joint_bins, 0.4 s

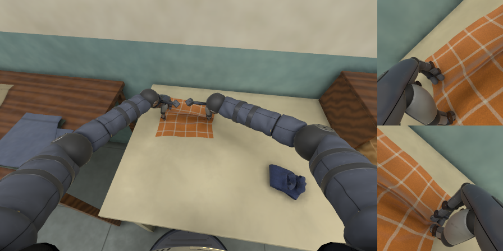R joints 59 20 -81 68 28 -60 69, 665 -101 11, 2 0 -100, 99 -12 2, 0, tips 15 29 124, 23 44 123, 6 44 124, -10 42 57, -22 41 53. L joints 54 16 -65 54 38 -45 28, 701 112 -5, 1 0 -100, -97 23 -1, 60, tips 15 -7 124, 24 -82 125, 6 -82 125, -10 -41 65, -21 -39 59. Torso joints 755. Base. Head 0 53. Camera 124 0 639, 61 0 -79, 0 -100 0

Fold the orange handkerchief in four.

128 128 128 128 128 128 128 0 128 128 128 128 128 128 128 128 128 128 128 128 128 128 128 128 129 128 131 128 126 129 163 128 131 128 128 124 128 128 124 128 128 128 130 128 128 130 128 128 128 128 128 128
